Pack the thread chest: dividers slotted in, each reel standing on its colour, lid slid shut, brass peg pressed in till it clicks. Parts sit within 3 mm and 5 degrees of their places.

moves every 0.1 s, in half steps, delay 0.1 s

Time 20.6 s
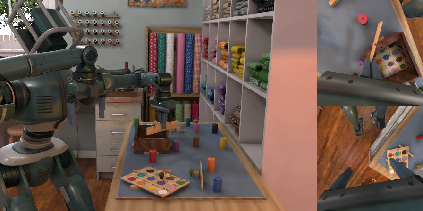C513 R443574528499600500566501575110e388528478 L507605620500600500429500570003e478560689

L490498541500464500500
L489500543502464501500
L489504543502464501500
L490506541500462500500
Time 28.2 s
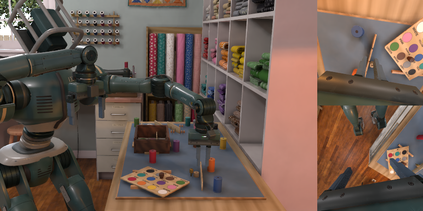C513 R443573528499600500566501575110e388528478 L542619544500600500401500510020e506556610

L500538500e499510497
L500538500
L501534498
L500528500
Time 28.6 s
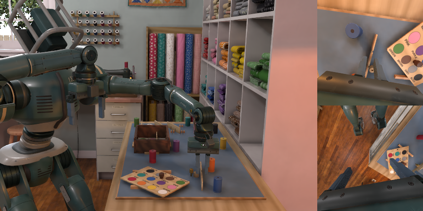C513 R443573528499600500566501575110e388528478 L542627544500600500401500511020e506559609

L500520500
hold
L500504500
hold
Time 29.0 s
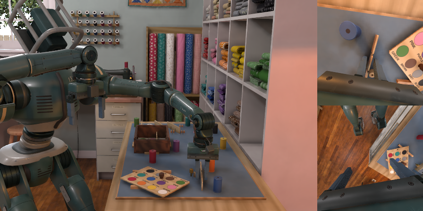C513 R443574528499600500566501575110e388528478 L542631544500600500401500511020e505562608

hold
L500498500498500499480
hold
hold
hold
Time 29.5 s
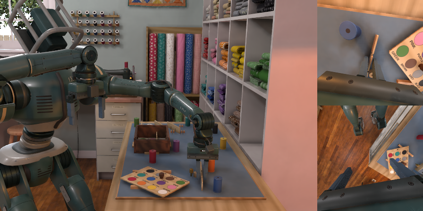C513 R443573528499600500566501575110e388528478 L542631544500600499401500511009e506562609

hold
hold
L502486501
L502472501
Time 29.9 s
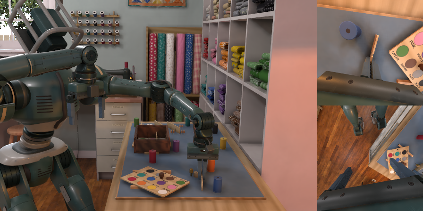C513 R443573528499600500566501575110e388528478 L542631544500600500401500511003e506562609

L500458500
L497450503
L487444521
L473446545500498500500
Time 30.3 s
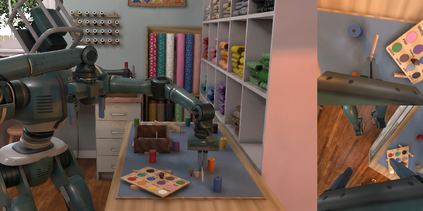C513 R443574528499600500566501575110e388528478 L541622544501600499401501511003e506558610

L462456569
L452466582499496502500
L449476589
L446482591
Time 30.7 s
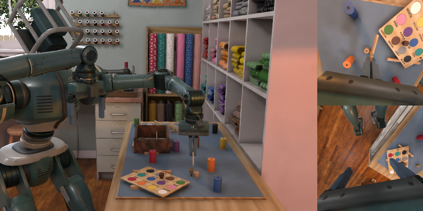C513 R443574528499600500566501575110e388528478 L533613559501600499400501508003e508552629

L446486592501496503500
L446488592e475498600
L448490593502496501500e468496595
L448492593
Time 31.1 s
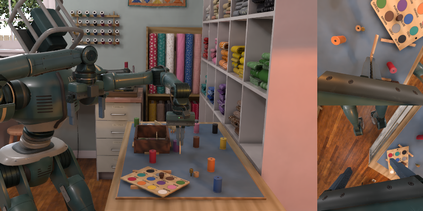C513 R443573528499600500566501575110e388528478 L522610579501600499400501506003e504551651

L446494592501496503500
L446494592
L446496592502498501500
L448498593502496501500
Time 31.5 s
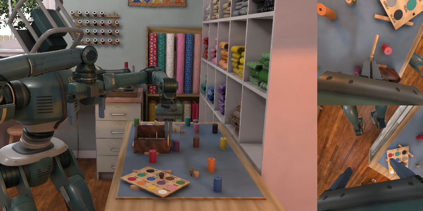C513 R443573528499600500566501575110e388528478 L511608599500600499400500504003e495554671

L447498595
L447500595
L446502592501498503500
L446502592501496503500e394538565
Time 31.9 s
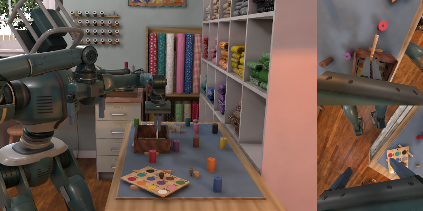C513 R443573528499600500566501575110e388528478 L500608619501600499400501502003e479560689

L451504586502496501500e395536553
L458506572e405530539
L469508555502498501500e425512526
R500500500 L481508536e448496516
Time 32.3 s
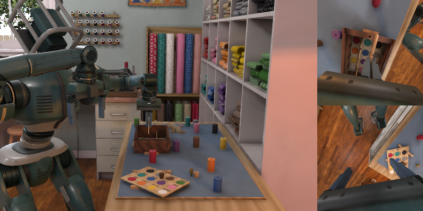C513 R443574528499600500566501575110e388528478 L490609635500600499400500500003e457567701

L491506518e472488510
L498502506e493494501
hold
hold
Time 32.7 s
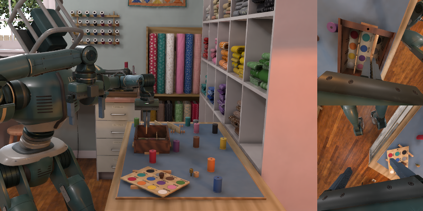C513 R443573528499600500566501575110e388528478 L489610639500600500400500500003e450566703

L500510500
L500518500
L500520500
L502520501
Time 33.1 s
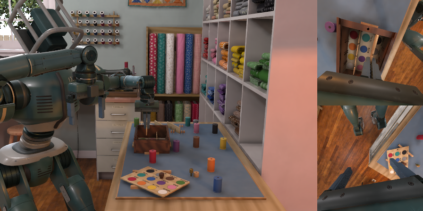C513 R443573528499600500566501575110e388528478 L489612639500600499400500500003e450566703

L500522500
L500524500
L500526500
L500528500
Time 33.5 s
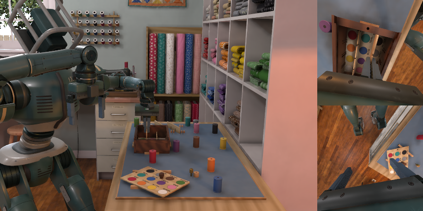C513 R443573528499600500566501575110e388528478 L489617639500600499400500500003e449566703

L500526500
L500522500
L500520500e501506498
L500522500
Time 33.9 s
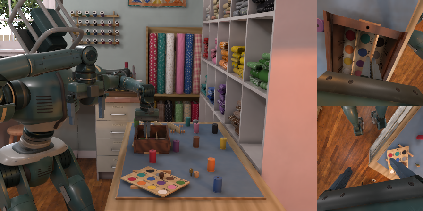C513 R443573528499600500566501575110e388528478 L489622639500600499400500500003e449565703

L500524500
L500526500
L500522500
L500518500
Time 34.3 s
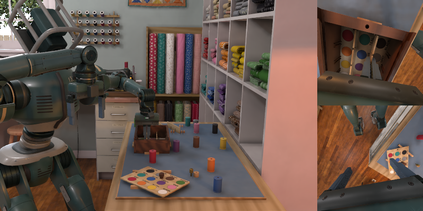C513 R443573528499600500566501575110e388528478 L489628639500600499400500500003e449565703

L500514500
L500510500
hold
hold
L500502500500500500517
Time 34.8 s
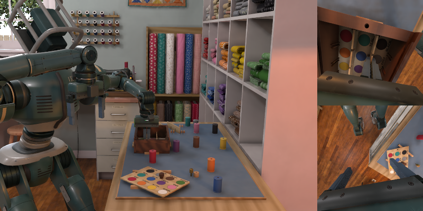C513 R443573528499600500566501575110e388528478 L489630639500600499400500500003e450564703

hold
hold
hold
hold
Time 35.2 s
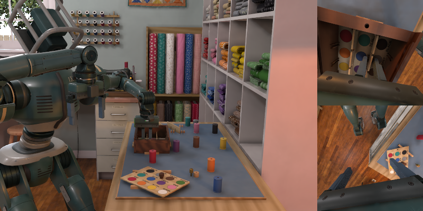C513 R443574528499600500566501575110e388528478 L489630639500600499400500500020e450564703

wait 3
L500482500
L500460500
L500438500e494512500
L500422500e499516497
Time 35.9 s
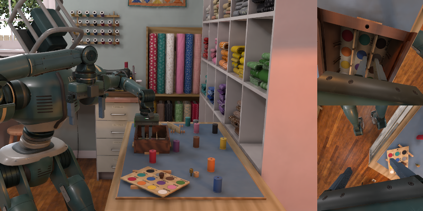C513 R443573528499600500566501575110e388528478 L489626639500600499400500500020e449564703

L500408500
L500404500
L500416500e519476497
L500434500e513464501
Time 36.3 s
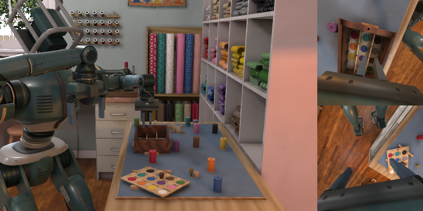C513 R443573528499600500566501575110e388528478 L489608639501600499400501500020e450566703

L500462500e506476502
hold
hold
hold
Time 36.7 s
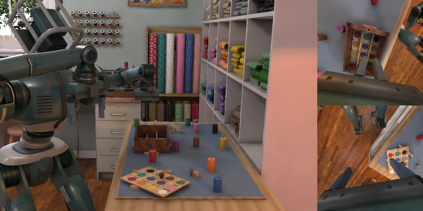C513 R443573528499600500566501575110e388528478 L489599639500600499400500500020e452562703

hold
B494503500
B484510500
B472517500
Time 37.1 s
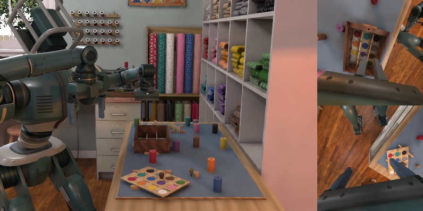C513 R442574529499600500566501575110e388528479 L488599640500600500400500500020e451562704

B462523500
B454528500
B449532500
B446533500
